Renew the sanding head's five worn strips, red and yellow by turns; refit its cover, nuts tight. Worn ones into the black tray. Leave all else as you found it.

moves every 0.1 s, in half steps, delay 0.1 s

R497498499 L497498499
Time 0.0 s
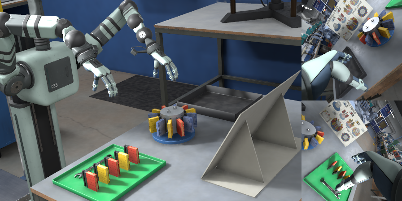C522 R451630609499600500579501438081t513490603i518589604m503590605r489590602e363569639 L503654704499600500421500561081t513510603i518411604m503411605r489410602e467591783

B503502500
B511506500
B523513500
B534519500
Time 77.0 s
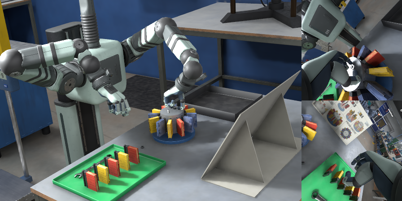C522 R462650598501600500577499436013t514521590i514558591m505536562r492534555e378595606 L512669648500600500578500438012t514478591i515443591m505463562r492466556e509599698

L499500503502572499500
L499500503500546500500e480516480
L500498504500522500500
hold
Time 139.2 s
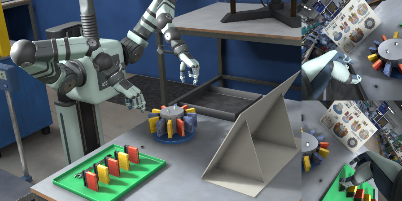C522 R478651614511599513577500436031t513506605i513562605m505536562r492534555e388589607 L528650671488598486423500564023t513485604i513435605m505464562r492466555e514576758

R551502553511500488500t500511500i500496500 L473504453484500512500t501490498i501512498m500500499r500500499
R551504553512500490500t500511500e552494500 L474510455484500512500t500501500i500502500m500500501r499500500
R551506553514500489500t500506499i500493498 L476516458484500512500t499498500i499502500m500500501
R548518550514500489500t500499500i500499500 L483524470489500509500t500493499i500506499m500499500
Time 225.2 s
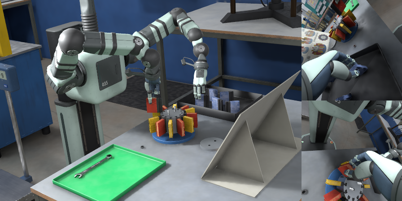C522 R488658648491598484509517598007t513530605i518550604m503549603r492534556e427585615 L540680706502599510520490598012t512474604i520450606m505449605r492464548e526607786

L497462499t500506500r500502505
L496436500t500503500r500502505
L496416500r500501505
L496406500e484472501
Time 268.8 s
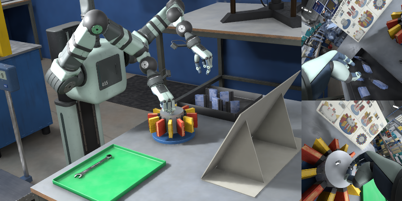C522 R504670640501600500541500409003t515527590i515549591m506537553r491536547e445576645 L546650698500600500423500564014t513479604i513443605m505463563r492472556e523594778

R498500504502564499500
R497500502502546499500
R497500502500526500500
R498500501500510500500
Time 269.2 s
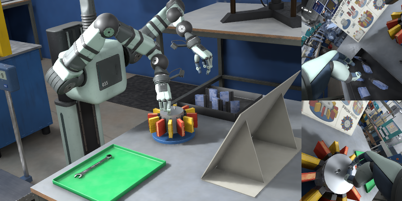C522 R504670640501600499499499400003t514527590i515548592m506537553r491537547e454582654 L546650697500600500423500564014t513479604i513443605m505463563r492472556e523594778

hold
hold
R499500503t502505498i501494497
R499500503503494501500t501502499i501497499
R499500503501476502500t500499500i500500501
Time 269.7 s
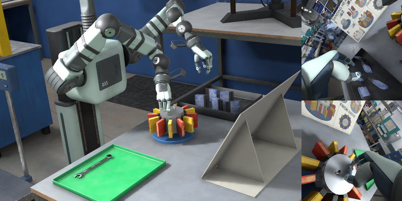C522 R504670640501600499496499400003t514527590i515549592m506537553r491537547e455582655 L546650698500600500423500564014t513479604i513443605m505463563r492472556e523594778

R498500501500452500500i500501500
R499500498500422500500t500499500
R498502497500400500500t500499500i500501500
R496500498500392500500t500497500i500502500
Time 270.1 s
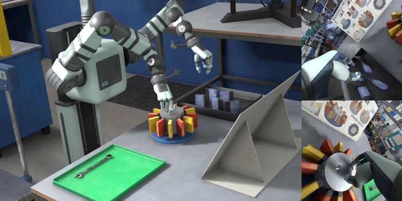C522 R504670640501600499530499405005t514526590i515550593m506537553r491537547e449578650 L546650698500600500423500564014t513479604i513443605m505463563r492472556e523594778

R497500499498392501500t499493501i499507500m500500502r500499502
R499500498497394499500i499508499m500500505r500499504e429516386
R499500498499396498500t500498500i499507499m500498506r500499504e430522398
R498500497500396500500t501501499i500503499m500499506r500499505
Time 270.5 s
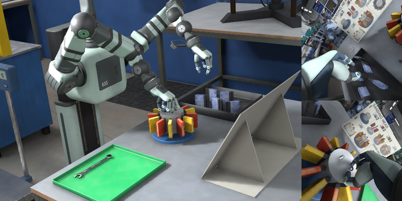C522 R504670640500600499589499455014t513520591i514556592m506537555r491536549e434576630 L546650698500600500423500564014t513479604i513443605m505463563r492472556e523594778

R497500499498396501500i500500499m500500505r501498505
R499500498498394501500t500503499i500496499
R502498499498392501500t500505499i500494499m500500499r500500499
R500498500499390498500t500501501i500499501m500500501r500500501
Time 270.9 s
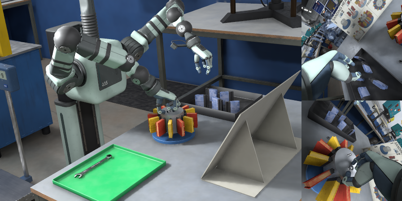C522 R504670640500600499595500530013t514521590i514558591m506536562r492534555e424583614 L546650698500600500423500564014t513479604i513443605m505463563r492472556e523594778

R499498503499390498500t500499501
R498500501498390501500
R499500503498390501500
R498500504498390501500
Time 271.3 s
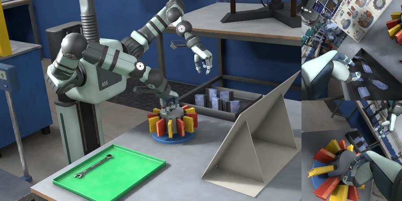C522 R505670640501600500543500590011t514522591i514556591m506536562r492534555e432589614 L546650697500600500423500564014t513479604i513443605m505463563r492472556e523594778

R496500505498392501500
R495500503498392501500
R494500502498392501500
R494500502498392501500
